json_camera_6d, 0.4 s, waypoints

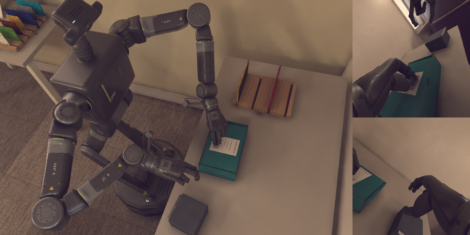R 45 213 1045, 57 55 61, 78 -13 -61, 50, tips 15 14 125, 24 79 125, 7 79 126, -10 40 66, -21 39 59. L 171 102 1226, 22 84 49, -13 -47 87, 0, tips 16 -47 122, 25 -51 126, 6 -50 125, -10 -44 54, -22 -43 49. Base. Camera 1174, -12 -54 -83
{"right": {"position": [0.045, 0.213, 1.045], "rotation": [0.263, -0.823, 0.504, 0.781, -0.125, -0.611], "gripper": 0.050, "thumb": [0.015, 0.014, 0.125], "index": [0.024, 0.079, 0.125], "middle": [0.007, 0.079, 0.126], "ring": [-0.010, 0.040, 0.066], "little": [-0.021, 0.039, 0.059]}, "left": {"position": [0.171, 0.102, 1.226], "rotation": [-0.967, 0.253, -0.011, -0.133, -0.472, 0.872], "gripper": 0.000, "thumb": [0.016, -0.047, 0.122], "index": [0.025, -0.051, 0.126], "middle": [0.006, -0.050, 0.125], "ring": [-0.010, -0.044, 0.054], "little": [-0.022, -0.043, 0.049]}, "base": [0.000, 0.000, 0.000]}

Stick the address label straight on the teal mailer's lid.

{"right": {"position": [0.043, 0.229, 1.026], "rotation": [0.248, -0.827, 0.504, 0.808, -0.110, -0.579], "gripper": 0.050, "thumb": [0.015, 0.015, 0.124], "index": [0.024, 0.078, 0.125], "middle": [0.007, 0.079, 0.126], "ring": [-0.010, 0.040, 0.066], "little": [-0.021, 0.039, 0.059]}, "left": {"position": [0.205, 0.103, 1.202], "rotation": [-0.969, 0.246, -0.017, -0.136, -0.478, 0.868], "gripper": 0.000, "thumb": [0.018, -0.062, 0.116], "index": [0.021, -0.040, 0.121], "middle": [0.005, -0.040, 0.120], "ring": [-0.010, -0.043, 0.057], "little": [-0.021, -0.041, 0.052]}, "base": [0.000, 0.000, 0.000]}
